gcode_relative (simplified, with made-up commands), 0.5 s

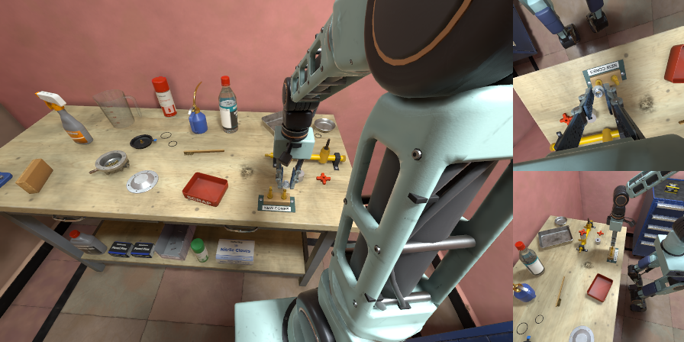R 399 -1 107, 0 0 -100, 17 99 0, 25. Camera -1 128 591, 68 -6 -73, -9 -100 0

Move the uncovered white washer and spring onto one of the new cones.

G91 G1 X-1.0 Y0.5 Z-19.1 A0.0 B0.0 C0.0 S21.6
